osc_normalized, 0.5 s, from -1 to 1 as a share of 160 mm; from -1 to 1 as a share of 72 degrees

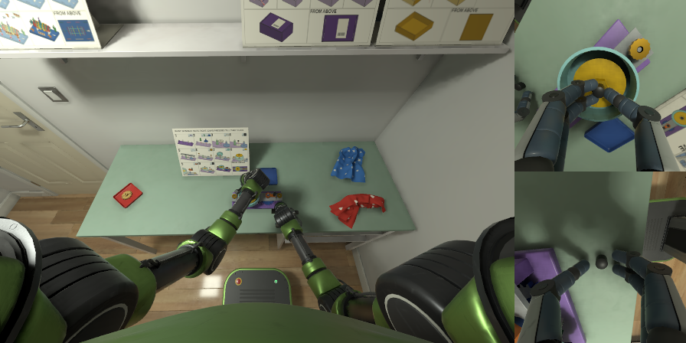R 423 -114 819, 0 1 -100, -100 -1 0, 32, tips 0 -24 145, 12 25 146, -12 25 146. L 539 46 893, -4 2 -100, 75 66 -2, 6, tips 0 13 145, 12 -12 147, -12 -9 146. Base. Head 0 57. Camera 102 0 1795, 54 0 -84, 0 -100 0

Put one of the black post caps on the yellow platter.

[0.000, 0.000, 0.000, 0.000, 0.000, 0.000, 0.68, 0.000, 0.010, 0.013, 0.000, -0.021, 0.012, 0.000, -0.021, 0.012, 0.000, 0.000, 0.000, 0.000, 0.000, 0.000, 1.00, 0.000, 0.060, 0.028, 0.000, -0.073, 0.028, 0.000, -0.036, 0.015, 0.000, 0.000, 0.000, 0.000, 0.000]
